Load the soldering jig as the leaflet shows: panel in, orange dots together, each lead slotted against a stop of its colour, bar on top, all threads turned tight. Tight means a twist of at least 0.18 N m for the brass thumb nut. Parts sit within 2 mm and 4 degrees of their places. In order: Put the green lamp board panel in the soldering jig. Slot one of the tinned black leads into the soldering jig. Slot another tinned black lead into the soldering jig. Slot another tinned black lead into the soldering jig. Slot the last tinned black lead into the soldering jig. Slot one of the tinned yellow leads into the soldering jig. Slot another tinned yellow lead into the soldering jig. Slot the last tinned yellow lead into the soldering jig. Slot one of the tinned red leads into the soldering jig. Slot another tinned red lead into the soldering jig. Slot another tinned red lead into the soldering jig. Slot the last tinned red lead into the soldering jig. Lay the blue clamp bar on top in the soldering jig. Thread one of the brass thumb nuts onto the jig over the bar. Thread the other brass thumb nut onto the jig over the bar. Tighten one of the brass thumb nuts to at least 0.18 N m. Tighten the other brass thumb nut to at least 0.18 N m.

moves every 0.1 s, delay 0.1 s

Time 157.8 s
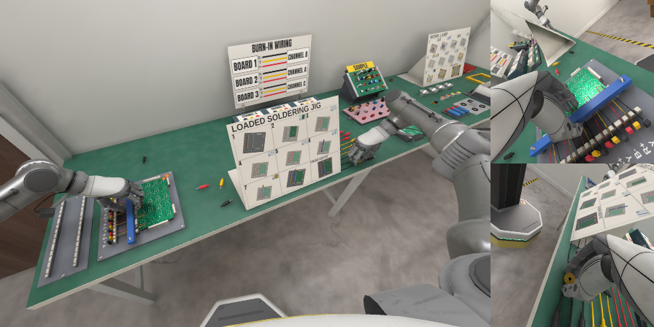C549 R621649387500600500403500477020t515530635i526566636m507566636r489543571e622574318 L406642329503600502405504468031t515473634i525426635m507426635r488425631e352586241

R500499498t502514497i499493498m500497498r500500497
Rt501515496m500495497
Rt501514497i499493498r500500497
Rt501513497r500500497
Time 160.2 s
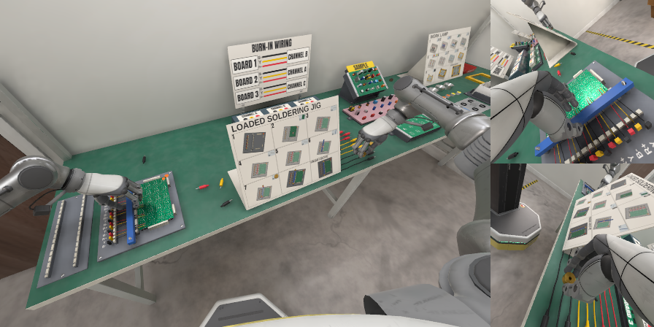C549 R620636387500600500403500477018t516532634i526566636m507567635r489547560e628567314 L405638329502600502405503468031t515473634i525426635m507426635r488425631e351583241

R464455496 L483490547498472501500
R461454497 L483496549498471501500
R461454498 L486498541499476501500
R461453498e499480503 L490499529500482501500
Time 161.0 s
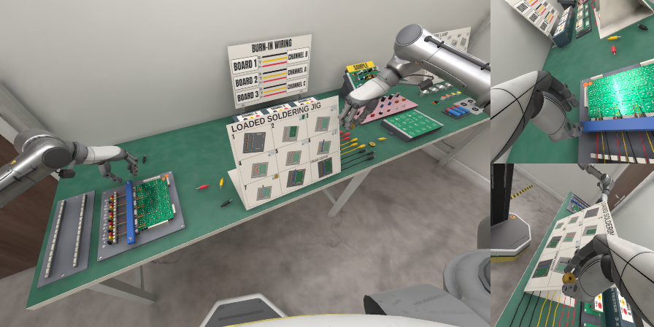C549 R591600386501600500403501477018t516532634i526566636m507567635r489547560e632551311 L397633355500600499434499425031t515473634i525426635m507426635r488425631e354586254

R458459508500503500500 L500500499
R456461510500505501500t501512497m499494497e480487520
R452466512500508501500e478488521
R449472513500510501500e476492522
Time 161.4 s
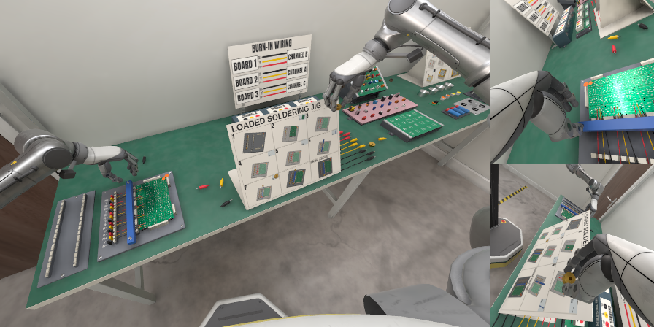C549 R574583390501600500402501481018t516532634i526566636m507566635r489547560e626546317 L397633355500600499434499425031t515473634i525426635m507426635r488425631e354586253

R447484514500511500500e475496521
R445495515501512500500t501512497m500496499e475500520
R445509512501511501500e476507519
R446519509501510501500e477512517
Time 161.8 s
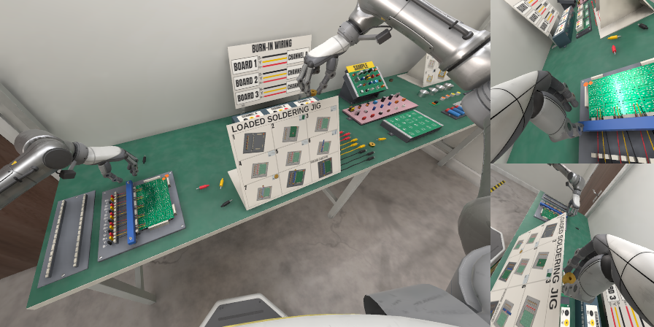C549 R550576397501600499400501498018t516532634i526566636m506566635r489547560e614544327 L397634355500600500433500425031t515473634i525426635m507426635r488425631e354587253

R449528505501509501500e479514516
R450531503501509501500
R453535499501508501500
R455538497501507500500
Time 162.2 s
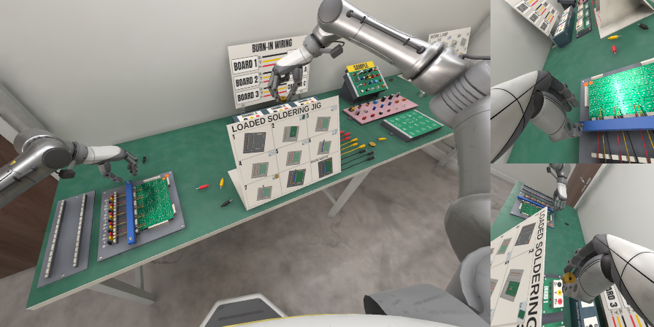C549 R531586399501600499400501509018t516532634i526566636m506566635r489547560e608548331 L397633355500600500433500425031t515473634i525426635m507426635r488425631e355586253

R457538496501506500500
R459537494501505501500
R469530494501504501500
R479522495501503501500
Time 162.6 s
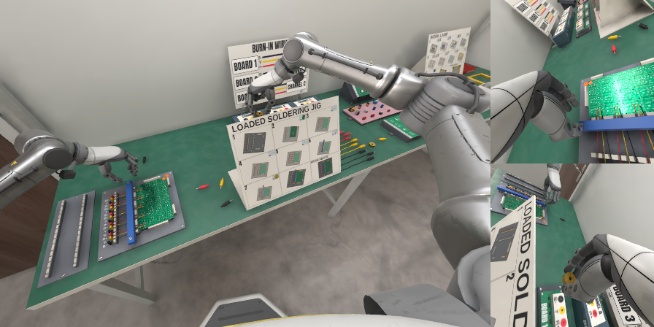C549 R513601398501600499402501518018t516532634i526566636m506566635r489547560e600556336 L397634354500600500433500425031t515473634i525426635m507426635r488425631e355587253

R490511497
R497504498
hold
hold
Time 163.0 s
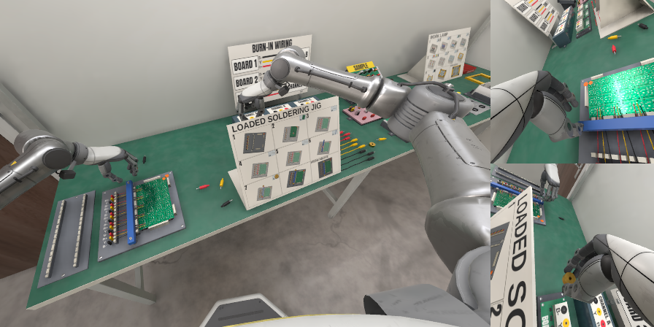C549 R506606397500600500402500520018t516532634i526566636m506566635r489547560e598560337 L397634354500600500433500425031t515473634i525426635m507426635r488425631e355587253

hold
hold
R502500500
R503500500
hold
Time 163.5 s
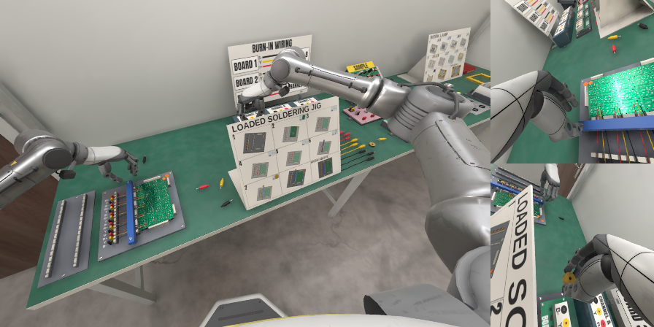C549 R507607397500600500402500520018t516532634i526566636m506566635r489547560e598560337 L397634354500600500433500425031t515473634i525426635m507426635r488425631e355587253

hold
hold
B499501504
Rt501512497i498492497m500495497 B495504518
Rt501512497 B490508536
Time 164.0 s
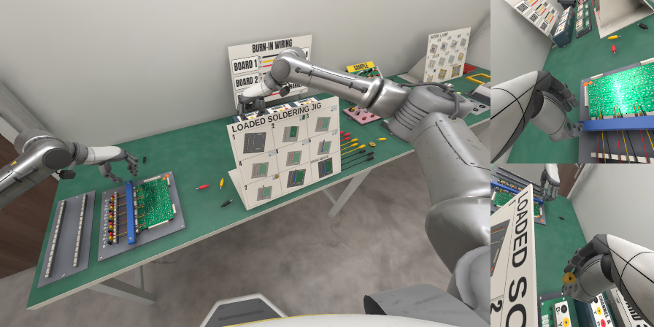C549 R507607397500600500402500520018t516532634i526566636m506566635r489547560e598560336 L397634354500600500433500425031t515473634i525426635m507426635r488425631e354587253

R498497496500500499500t501512497m500495498 B485511552
R497496496t501512497 B482513561
Rt501513497 B482514563
Rt501513497 B484513557
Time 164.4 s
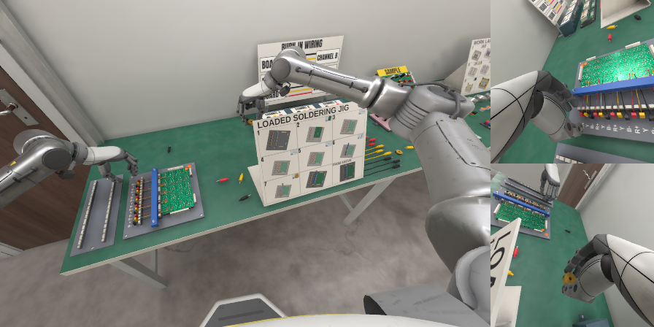C549 R507607397500600499402500520018t515532634i526565636m506566635r489547560e598559336 L397634354500600499434499425031t515473634i525426635m507426635r488425631e354586253

Rt501513497 B487510544
Rt501513497 B492505526
Rt501513497
Rt501513497
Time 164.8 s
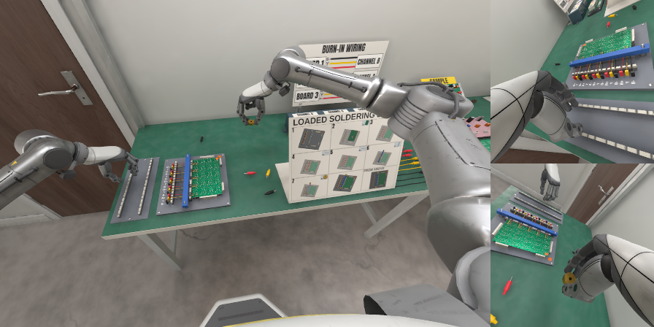C548 R508606398501600500402501520018t515532635i526565636m506566635r489547560e599560338 L398634355500600500433500425031t515473634i525426635m507426635r488425631e356587254

Rt501513497
Rt501513496
Rt501513496
Rt501513496
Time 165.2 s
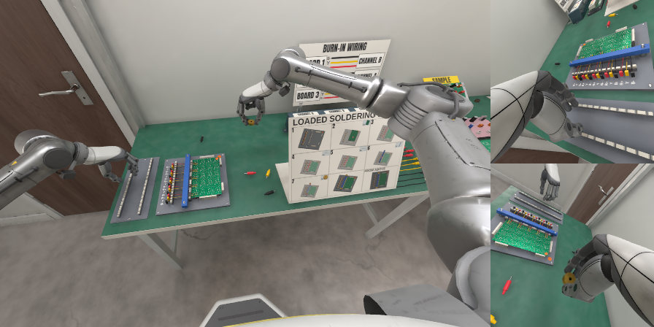C549 R507607397501600499402501520018t515532635i526565635m506566635r489547560e597560336 L397634354500600499433499425031t515473634i525426635m507426635r488425631e354587253

Rt501513497
Rt501512497
Rt500513497
Rt500513497
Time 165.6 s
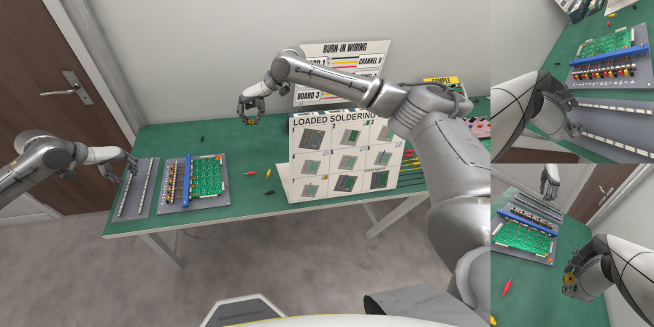C549 R507607397501600499402501520018t515532634i526565635m506566635r489547560e598560337 L397634354500600500433500425031t515473634i525426635m507426635r488425631e355587253

R499499498t500513497
R492502497t500513496
R483507496t500513496
R471513495t500513496
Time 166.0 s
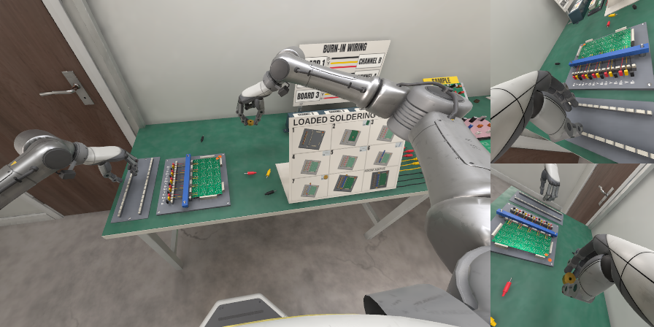C549 R505608397501600499402501520018t515532634i526565635m506566635r489547560e595561338 L397634354500600500433500425031t515473634i525426635m507426635r488425631e355587253

R461517494t500513497
R455519492t500513497
R453519492t500513497
R452520492t500513497e460511508
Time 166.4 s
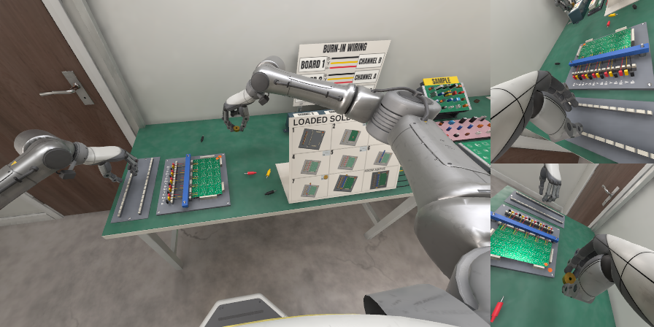C549 R491614395501600499402501520018t515532634i526565635m506566635r489547560e586564340 L397634354500600500433500425031t515473634i525426635m507426635r488425631e355587253

R452520492501500501500t500513496
R453520491t500513496
R453520491t500513496
R453520492t500513497
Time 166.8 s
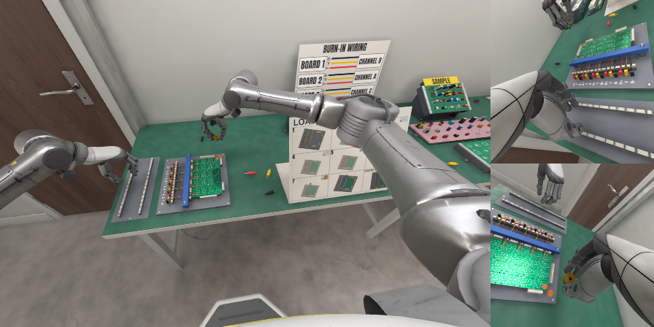C549 R471623392501600499402501520018t515532634i526565635m506566635r489547560e571569343 L397634354500600500433500425031t515473634i525426635m507426635r488425631e355587253

R452520492t500513497
R455519492t500513497
R459517493t500513497
R471516495t500513496
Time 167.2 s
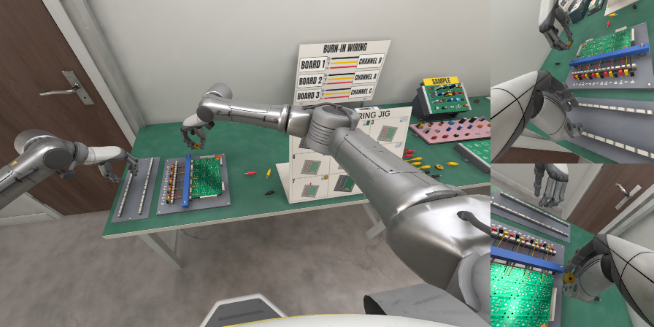C549 R449632389501600499402501520018t515532634i526565635m506566635r489547560e548575342 L397634354500600500433500425031t515473634i525426635m507426635r488425631e355586253

R484514496t500513496
R495508498t500513496
R499502499501500501500t500513497
Rt500513497
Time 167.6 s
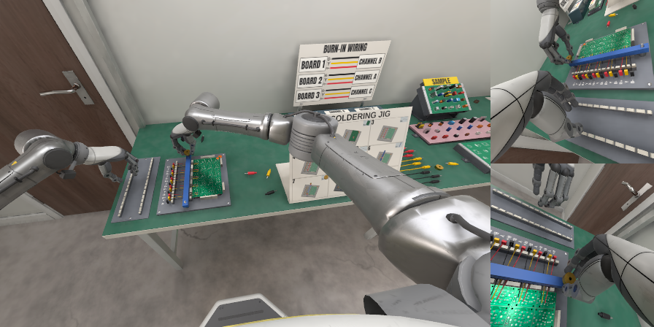C549 R443637388501600499402501520018t515532634i526565635m506566635r489547560e543578340 L397634354500600500433500425031t515473634i525426635m507426635r488425631e355587253

Rt500513497
Rt500513496
Rt500513496
R502499499t500513496
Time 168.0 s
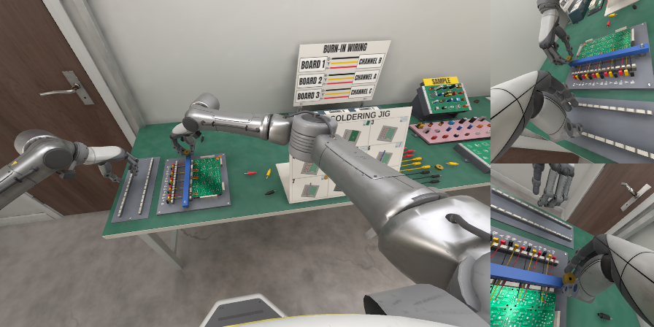C549 R443637388500600500402500520018t515532634i526565635m506566635r489547560e543578340 L397634354500600500433500425031t515473634i525426635m507426635r488425631e355587253

R502501499t500513497
R502502499t500513497
Rt500513497
R501501499t500513496
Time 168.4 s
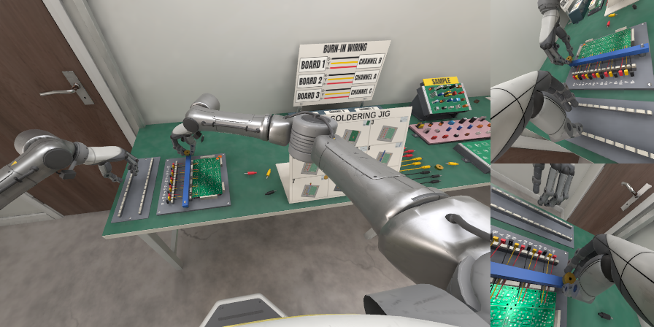C549 R443638389500600500402500520018t515532634i526565635m506566635r489547560e543578340 L397634354500600500433500425031t515473634i525426635m507426635r488425631e355587253

R501501499t499513496
R501501499t499513496
Rt499513497
Rt499513497
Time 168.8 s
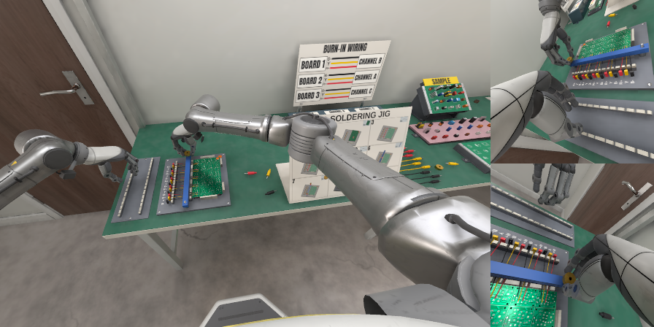C549 R443639389500600500402500520018t515532634i526565636m506566635r489547560e543579340 L397634354500600500433500425031t515473634i525426635m507426635r488425631e355587253

Rt499513497
Rt499513496i499493498m500496498
Rt499513496
Rt499513496
Rt499513497e497497500
R501498498t499513497
Rt499513497
Rt499513497
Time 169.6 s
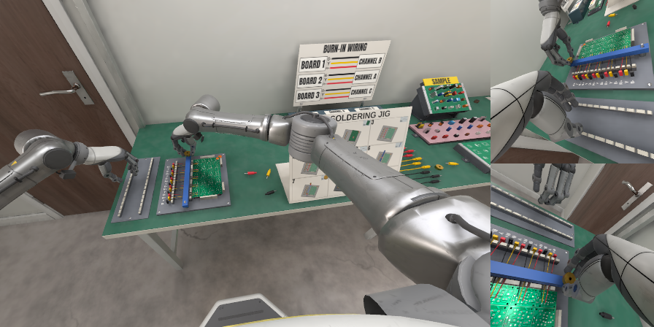C549 R443639389500600500402500520018t515532634i526565636m507566635r489547560e543578340 L397634354500600500433500425031t515473634i525426635m507426635r488425631e355587253

Rt499513497
Rt499513497
Rt499513496
R501499499500503500500t499513496
R502500499500519500500t499513496e503512497
R502499499500536500500t499513497m500496499
R502499499500549500500t499513497
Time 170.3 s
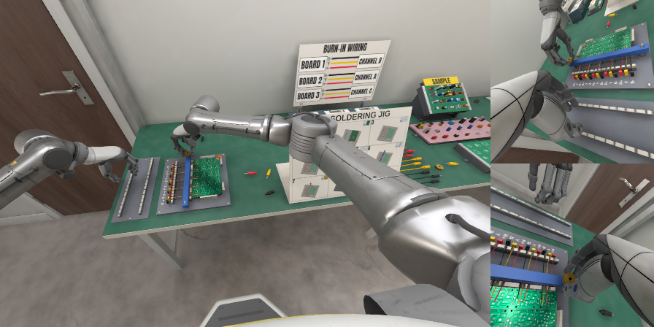C549 R443639389500600499407501537018t516532634i526566636m507567635r489547560e545582339 L397634354500600500433500425031t515473634i525426635m507426635r488425631e355587253

R501500499501555500500t499512497i498492498
R501499499501558500500t499512497m500494498
R501499499501559500500t499512497m500495498
R501499499501545500500t499512496
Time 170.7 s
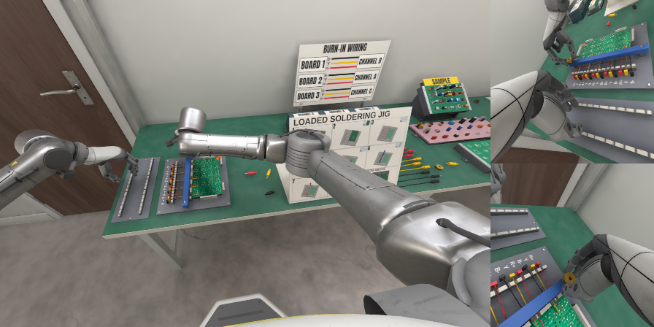C549 R443639389500600499449501586018t515532635i526566636m507567635r489547560e540589335 L397634354500600500433500425031t515473634i525426635m507426635r488425631e355587253

R502499498501523499500t499513496
R502499499501506499500t499513496
R502499499t499513496
Rt499512497
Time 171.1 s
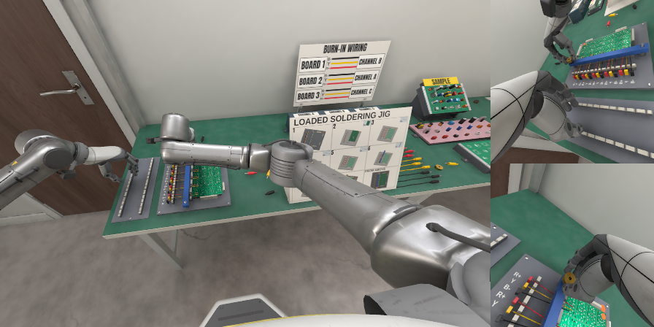C549 R443639389499600500487500599018t515532634i526566636m507566635r489547560e531592332 L397634355500600500433500425031t515473634i525426635m507426635r488425631e355587253

Rt500506499i499496499m500498499
Rt500499500i500499500m500500501
Ri500501500m500501500
hold
Rt500499500i500501500m500501500
Ri500502500m500502500
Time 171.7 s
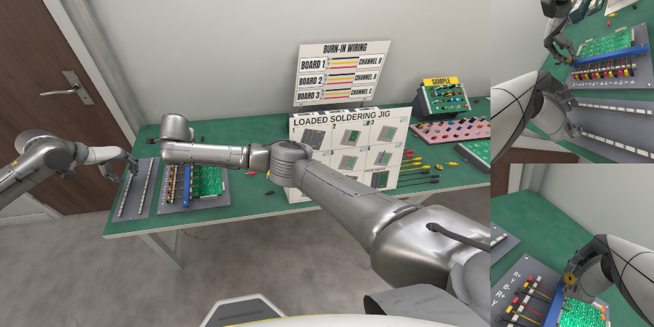C549 R443639389500600500487500599022t515530634i527568636m507568636r489547560e531592332 L397634355500600500433500425031t515473634i525426635m507426635r488425631e355587253

Rt499495500i499506500m500506500r500499501
Ri499509499m500506500r500498505
Rt500497500i499506499r500499506
Rt500500499i500502500r500499506
Rt500501500i500499500r500499506
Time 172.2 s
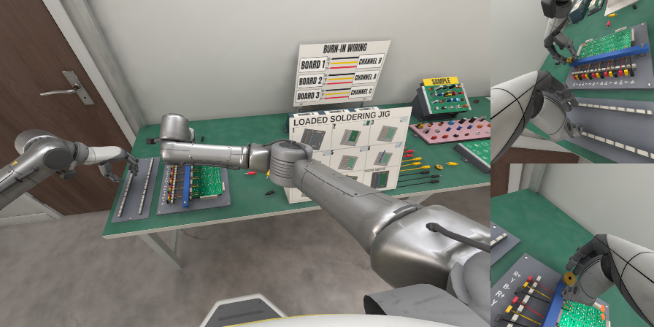C549 R443639389500600500487500599033t514526634i526576636m507574636r489545564e531592332 L397634355500600500433500425031t515473634i525426635m507426635r488425631e355587253

Rr500499505
R501492500t499497500i500503500m500504500
R501481500i500504500
R505473511e500483508
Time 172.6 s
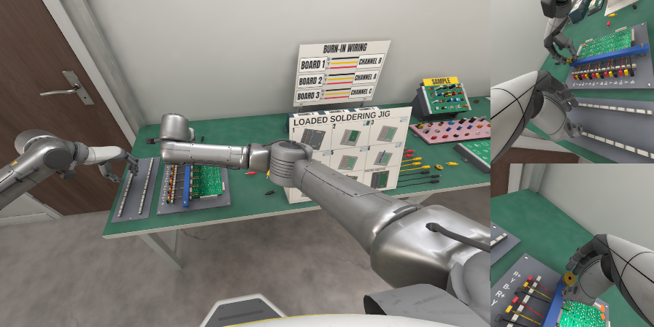C549 R443639389500600500487500599033t514526634i526575636m507575636r489544571e531592332 L397634355500600500433500425031t515473634i525426635m507426635r488425631e355587253

R512470527e501477511
R524472536t500499500e509477513
R536474535
R546477528
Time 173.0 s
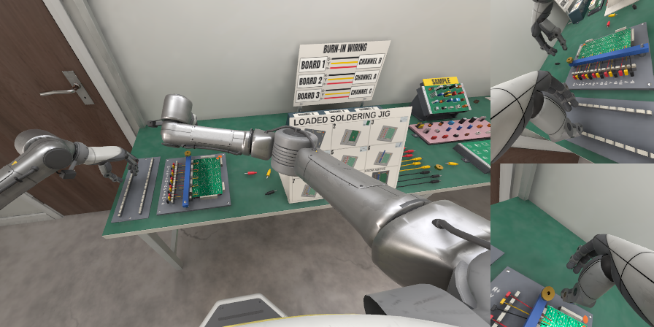C549 R448628398500600500487500599039t514523634i526579636m507578636r489544571e534584336 L397634355500600500433500425031t515473634i525426635m507426635r488425631e355587254

R552480522
R555483517
R556484515500501500500e544495506
R557485512500502500500e543495504
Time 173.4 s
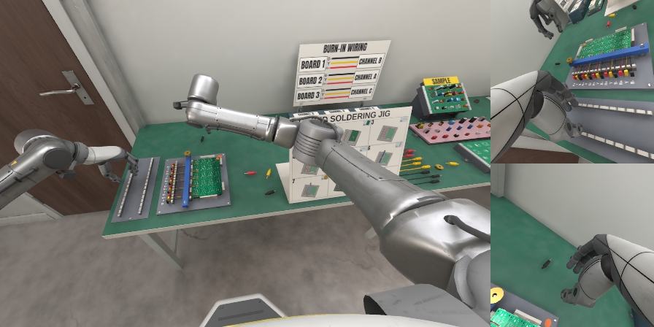C549 R467619408500600500487500599039t514523634i526579636m507578636r489544571e549581340 L397634354500600500433500425031t515473634i525426635m507426635r488425631e355586253

R558486510500504500500e541495502
R558487509500505500500e540496499
R558488507499506500500e539496497
R559489506499507500500e539496495
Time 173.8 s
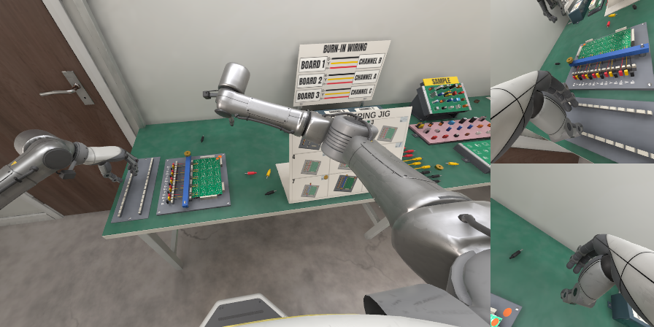C549 R493614413500600501493499600039t514523634i526579636m507578636r489544571e573580340 L397634354500600500433500425031t515473634i525426635m507426635r488425631e355587253

R559490505500507500500
R559491504500506499500
R559491503499506499500
R560491502499506500500
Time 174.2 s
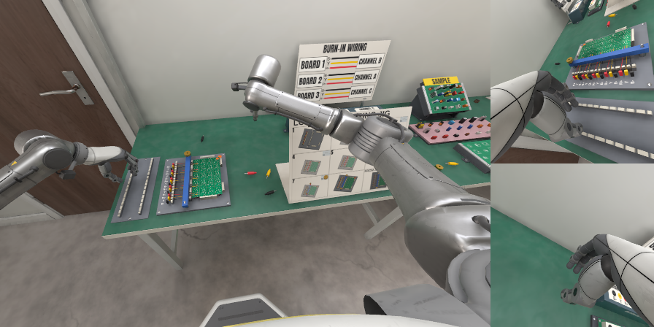C549 R514610415500600501501499600039t514523634i526579636m507578636r489544571e585579337 L397634354500600500433500425031t515473634i525426635m507426635r488425631e355587253

R560492501500506500500e537494487
R560493500500506500500e536492486
R559494499500506500500e534493485
R560494499500506500500e533494483
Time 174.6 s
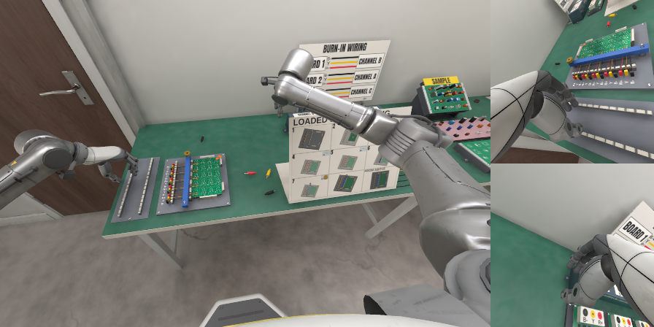C549 R541607416499600500511500599039t514523634i526579636m507578636r489544571e605576330 L397634354500600500433500425031t515473634i525426635m507426635r488425631e355587253

R559495498500506499500e531494482
R559494498500506499500e529492482
R559496497500506500500e528492481
R560497496499506500500
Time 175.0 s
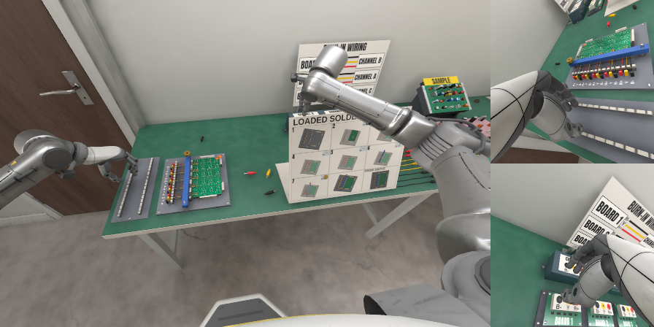C549 R562605416500600501518499598039t514523634i526579636m507578636r489544571e615574323 L397633355500600500433500425031t515473634i525426635m507426635r488425631e354586253

R560497495500506500500
R560498495500505500500
R559498494500506500500
R559499493500506499500
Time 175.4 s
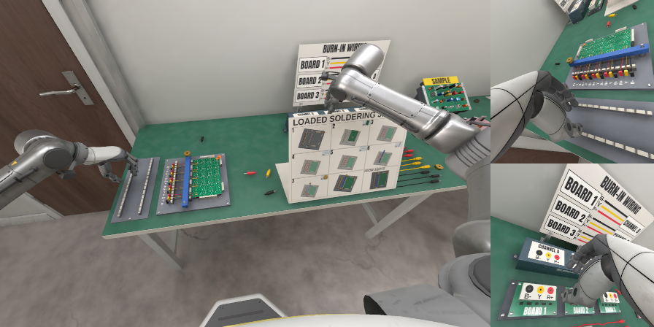C549 R587604415499600500526500597039t514523634i526579636m507578636r489544571e627570314 L397634355500600500433500425031t515473634i525426635m507426635r488425631e354587253

R558500492500506499500
R559501492500506500500e518489480
R558502491500506500500
R558502490500506500500
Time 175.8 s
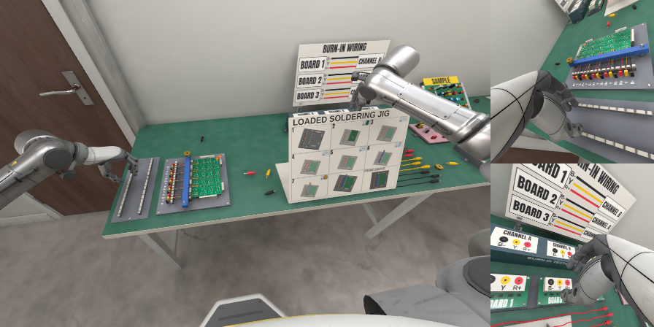C549 R611605412500600500534500594039t514523634i526579636m507578636r489544571e635567305 L397634355500600500433500425031t515473634i525426635m507426635r488425631e354587253

R557503489500506500500
R558504488501506499500
R558506487501506499500
R557507486500506500500
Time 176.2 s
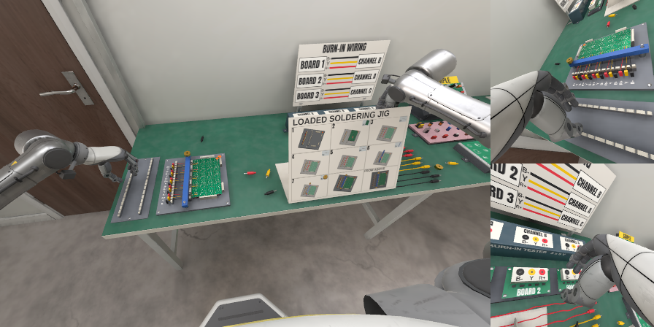C549 R638607407500600500542500591039t514523634i526579636m507578636r489544571e642563294 L397634355500600500433500425031t515473634i525426635m507426635r488425631e354587253

R556508485500506500500
R555509483500505499500
R554511482500504499500e506495490
R554513481500504499500
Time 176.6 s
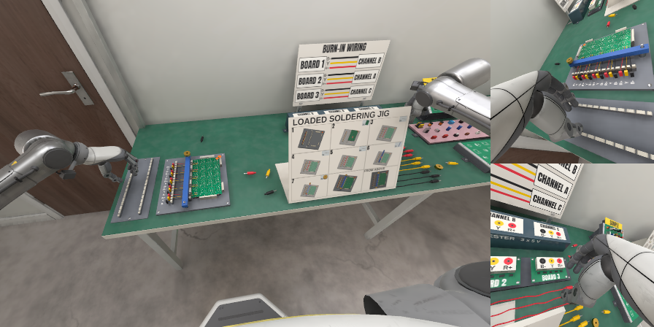C549 R658610402499600500548500587039t514523634i526579636m507578636r489544571e645561290 L397634355500600500433500425031t515473634i525426635m507426635r488425631e354587254

R553515479
R551518477500502500500
R549519476
R547522474
